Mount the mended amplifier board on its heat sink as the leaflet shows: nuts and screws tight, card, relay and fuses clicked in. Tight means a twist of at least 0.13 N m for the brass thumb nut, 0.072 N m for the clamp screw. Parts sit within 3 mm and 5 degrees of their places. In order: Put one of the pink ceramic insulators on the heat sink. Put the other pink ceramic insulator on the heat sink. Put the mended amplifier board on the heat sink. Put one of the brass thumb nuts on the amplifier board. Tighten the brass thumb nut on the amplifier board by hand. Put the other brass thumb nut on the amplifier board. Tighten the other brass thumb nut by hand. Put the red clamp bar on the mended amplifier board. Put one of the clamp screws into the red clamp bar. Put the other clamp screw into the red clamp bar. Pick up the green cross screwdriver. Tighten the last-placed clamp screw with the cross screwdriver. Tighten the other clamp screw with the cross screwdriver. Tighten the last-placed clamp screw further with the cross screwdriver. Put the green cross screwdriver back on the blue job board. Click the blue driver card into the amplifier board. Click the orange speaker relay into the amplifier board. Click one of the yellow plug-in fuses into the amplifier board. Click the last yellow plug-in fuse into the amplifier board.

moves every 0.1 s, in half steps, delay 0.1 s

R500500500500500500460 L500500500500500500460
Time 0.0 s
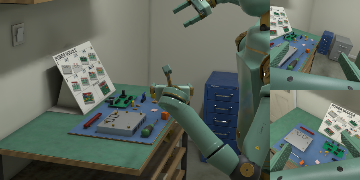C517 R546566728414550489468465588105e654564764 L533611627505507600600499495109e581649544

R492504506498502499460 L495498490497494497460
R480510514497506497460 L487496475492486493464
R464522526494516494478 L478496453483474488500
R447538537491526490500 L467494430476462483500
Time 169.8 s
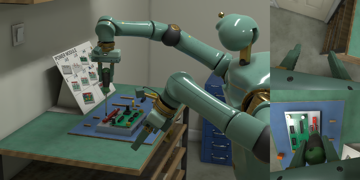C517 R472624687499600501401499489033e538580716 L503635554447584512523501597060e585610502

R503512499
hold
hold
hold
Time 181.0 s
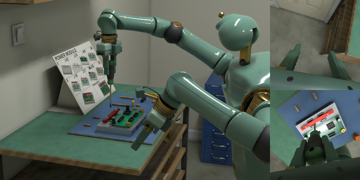C517 R475619700503600500541499591033e541578723 L503635554447584512523501597060e585610502

R508498515500392500500
R508498515499392502500
R508498515499392502500
R507500517500392500500
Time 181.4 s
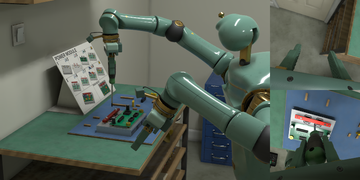C517 R477619703502600502463499593033e543577726 L503635554447584512523501597060e585610502

R509500516500392500500
R509498516500392500500
R509498518500392500500
R508500520500394500500
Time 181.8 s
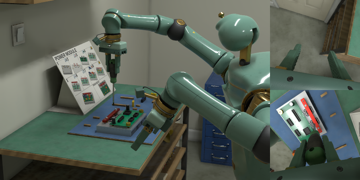C517 R478619707500600502408500538033e545576729 L503635554447584512523501597060e585610502

R508502520500394500500
R508502520500392500500
R509500518500394500500
R509500518500400500500
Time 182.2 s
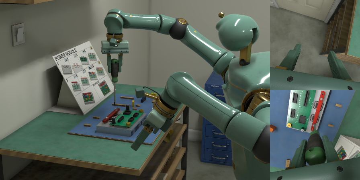C517 R480620711499600502408500461033e548576733 L503635554447584512523501597060e585610502

R508502515500414500500
R506502513500432500500
R504510508500456500500
R503516505500476500500
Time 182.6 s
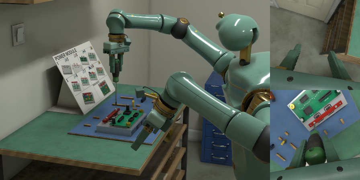C517 R481621713499600501438500421033e549577736 L503635554447584512523501597060e585610502

R501512503
hold
hold
R503504499500496500500
R502510501500494500500
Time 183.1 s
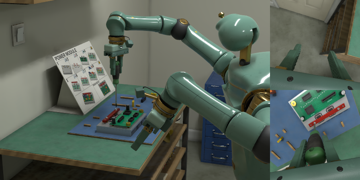C517 R481623714499600501442500419033e549577737 L503635554447584512523501597060e585610502

R502514501
R502510501500506500500
R501504498500546500500
R501502496498590499500
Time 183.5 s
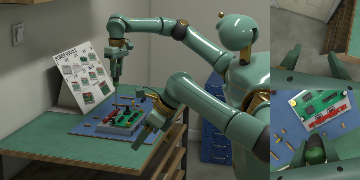C517 R481625714499600501439500420033e549578738 L503635554447584512523501597060e585610502

R499500496498612499500
R499500496498616499500
R499500496498614499500
R501500498497614501500
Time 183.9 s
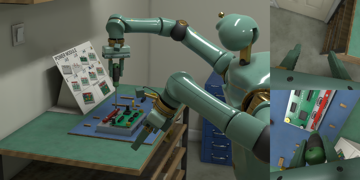C517 R480625713500600503401500489033e548579737 L503635554447584512523501597060e585610502

R500500500497616501500
R498500499497616501500
R498498499498616499500
R500498500497616501500
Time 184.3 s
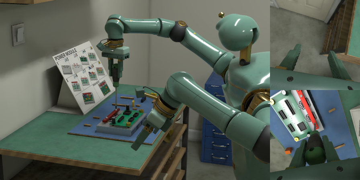C517 R480626713501600503426499568033e547580736 L503635554447584512523501597060e585610502

R501498503497616501500
R501498503497616501500
R499498502500616500500
R499498502500616500500
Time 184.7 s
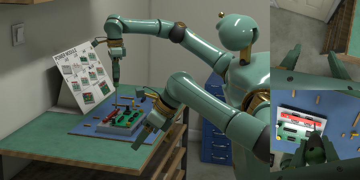C517 R480626714503600501514498599033e546581737 L503635554447584512523501597060e585610502

R501498503500616500500
R501498503499616502500
R502498501500614500500
R502498501500616500500e503502505
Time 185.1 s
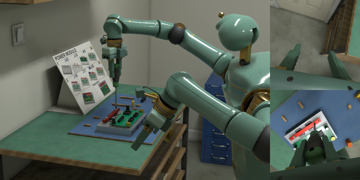C517 R480626714503600499584498555033e546583738 L503635554447584512523501597060e585610502

R502498501500616500500
R504498501500618500500
R504498501502616501500
R504498499502614501500
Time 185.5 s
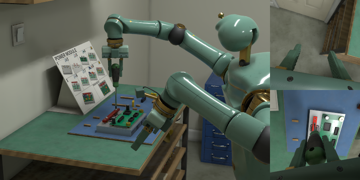C517 R480626714501600499599498483033e547584740 L503635554447584512523501597060e585611502

R504498501500616500500
R504500501500616500500
R504500501501616498500
R502500501501608498500
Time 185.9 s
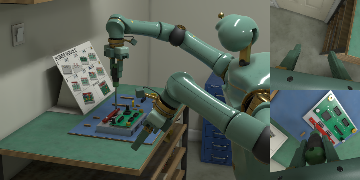C517 R481626714499600499543499410033e547586741 L503635554447584512523501597060e585611502

R502500501501568498500
R504500501501524498500
hold
hold
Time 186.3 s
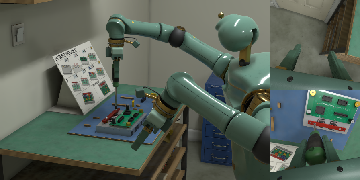C517 R481626714499600499514499401033e547586742 L503635554447584512523501597060e585611502

R504488501502492501500
R504480501502478501500
R502482501502440501500
R499490497500404500500
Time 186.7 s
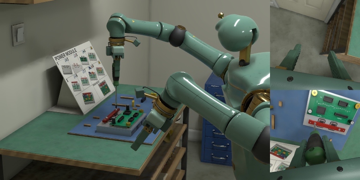C517 R481623714499600499526499403033e547584741 L503635554447584512523501597060e585611502

R498496499500386500500
R498498499500382500500
R498498499501382503500
R499498497501380503500
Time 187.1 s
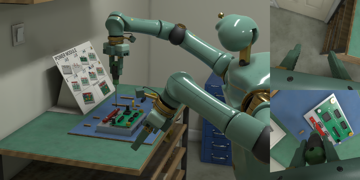C517 R480623714501600498593499464033e547583739 L503635554447584512523501597060e585611502

R499498497502380501500
R499498497500382500500
R498500499500380500500
R499500497500382500500
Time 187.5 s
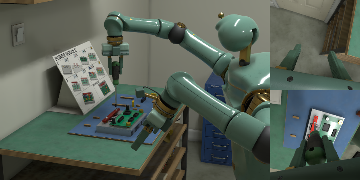C517 R480623714502600499587498549033e546581737 L503635554447584512523501597060e585611502

R501498498500380500500
R501498498499380502500
R503498499499380502500
R503500499500382500500
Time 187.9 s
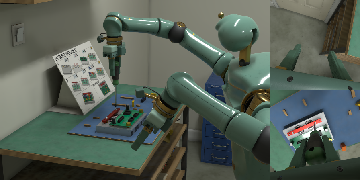C517 R480623713502600501528499596033e546580736 L503635554447584512523501597060e585611502

R503500499500380500500
R503498499500380500500
R503498499500380500500
R503498499500382500500
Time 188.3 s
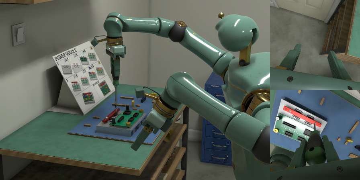C517 R480623713502600502444499583033e547579735 L503635554447584512523501597060e585611502

R503500499499382502500
R504500499499380502500
R506500502500382500500
R506500502500390500500
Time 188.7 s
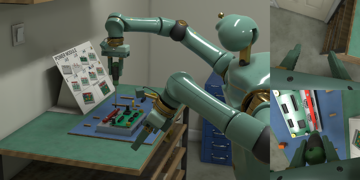C517 R480624713499600502400499498033e548579737 L503635554447584512523501597060e585611502

R502506501500432500500
R502510501
R503508499
hold
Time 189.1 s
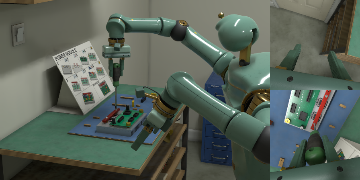C517 R481625713498600502405499469033e549579738 L503635554447584512523501597060e585611502

hold
hold
R500504500499506497500
R500504500498520499500
R500504500500558500500
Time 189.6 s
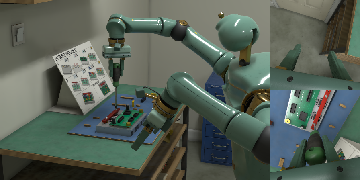C517 R481625713499600502403499475033e549579738 L503635554447584512523501597060e585611502

R500504500500596500500
R498504499499616497500
R498504499499622497500
R500504500501622498500
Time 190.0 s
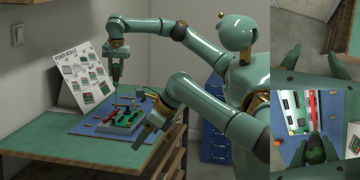C517 R480625713500600502408499539033e547580736 L503635554447584512523501597060e585611502

R500504500500620500500
R499502502498620499500
R500500500497620501500
R500500500499620502500
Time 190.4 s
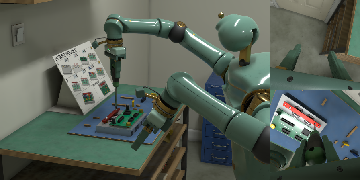C517 R480625713502600502472498596033e546581736 L503635554447584512523501597060e585611502

R500500500497620501500e499504504
R499500502497620501500
R500500500497620501500
R502500501497620501500
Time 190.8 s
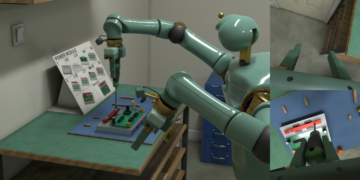C517 R480625714503600501565498576033e546582737 L503635554447584512523501597060e585611502

R502500501499620502500
R502500501497620501500
R501500503497620501500
R504500501497620501500
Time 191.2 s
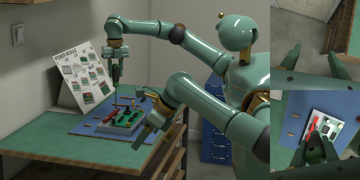C517 R480626714501600499600499497033e547583739 L503635554447584512523501597060e585611502

R504498501500620500500
R504500501500618500500
R504500501498620499500
R504500501500618500500
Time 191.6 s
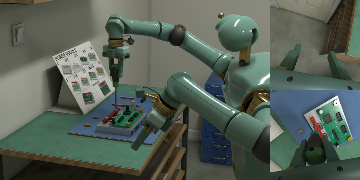C517 R481626714500600499570499429033e547585741 L503635554447584512523501597060e585611502

R502500501501610498500e504500501
R502500501501572498500
hold
hold
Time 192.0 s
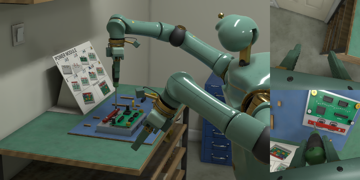C517 R481626714499600499513499401033e547586742 L503635554447584512523501597060e585611502

hold
R504490501500492500500
R502480501502478501500
R502482501502440501500
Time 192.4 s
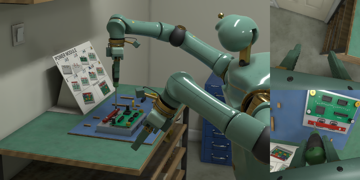C517 R481625714499600499517499402033e548584741 L503635554447584512523501597060e585611502

R501490498502402501500
R498496499500384500500
R498498499500382500500
R498500499501382503500
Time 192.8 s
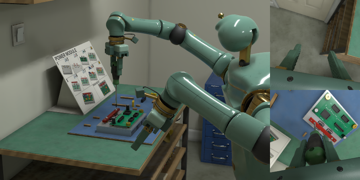C517 R481623714500600498583499445033e547583739 L503635554447584512523501597060e585611502

R498498499501382503500
R499498497500380500500
R499498497500380500500
R499498497502380501500
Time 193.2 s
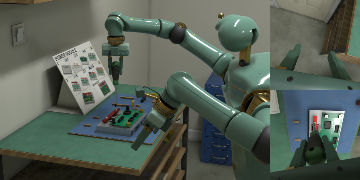C517 R480623714502600498598499518033e547581737 L503635554447584512523501597060e585611502

R499498497502380501500
R499500497500382500500
R501500498500382500500
R501498498500382500500
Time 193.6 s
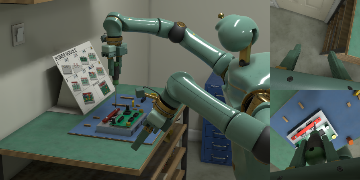C517 R480623713503600501548498587033e546580735 L503635554447584512523501597060e585611502

R501498496500380500500
R503498497500380500500
R503498499500380500500
R503498499500382500500
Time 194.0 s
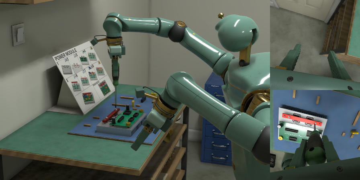C517 R480623713502600502463498593033e547579735 L503635554447584512523501597060e585611502

R503500499500382500500
R504500499498380499500
R506500500498380499500
R506500502499382502500
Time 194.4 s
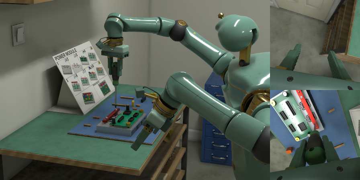C517 R480624713501600502405500530033e548578736 L503635554447584512523501597060e585611502

R503500503499392502500
R504506501500432500500
R503512499
hold
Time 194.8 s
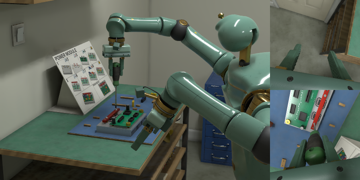C517 R481625713499600502405500469033e549579738 L503635554447584512523501597060e585611502

hold
hold
R500504500498506499500
R500504500500520500500
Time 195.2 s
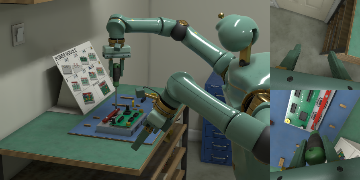C517 R481625713499600502405500470033e549579737 L503635554447584512523501597060e585611502

R500504500500558500500
R498504499500598500500
R498504499499616497500
R498504499499622497500
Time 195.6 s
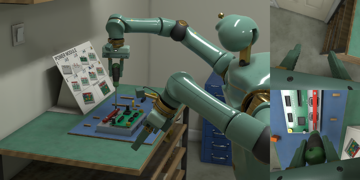C517 R480625713500600503404499529033e548579736 L503635554447584512523501597060e585611502

R498504499498622499500
R499504502500620500500
R499504502500620500500
R499502502500620500500
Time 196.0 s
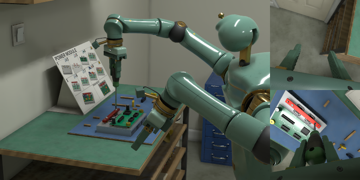C517 R480625713502600503461498592033e546580735 L503635554447584512523501597060e585611502

R500500500497622501500
R500500500497622501500
R499502502497620501500
R499502502497620501500
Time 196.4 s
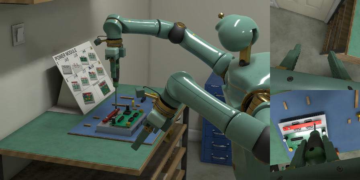C517 R480625714503600501547497588033e546582736 L503635554447584512523501597060e585611502

R502502501497620501500e505502510
R502502501497620501500
R502502501497620501500
R502502501497620501500
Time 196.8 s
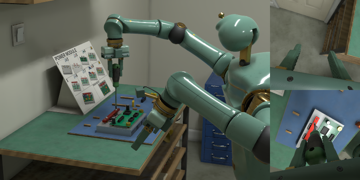C517 R480626714502600499598498519033e547582738 L503635554447584512523501597060e585611502

R504502501497618501500
R504502501498618499500
R504502501498620499500
R504500501500620500500
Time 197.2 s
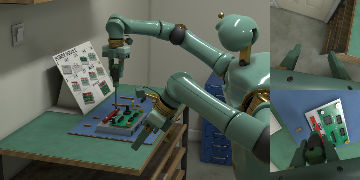C517 R481626714500600498577499437033e548584741 L503635554447584512523501597060e585611502

R504500501500620500500
R504502501499612497500
R502502501499570497500
hold
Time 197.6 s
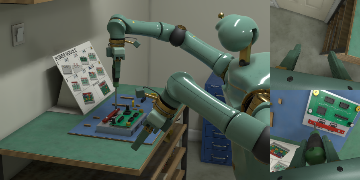C517 R481626714498600499515499401033e548586742 L503635554447584512523501597060e585611502

hold
R502500501501500498500
hold
R504500501500498500500
R504490499502492501500
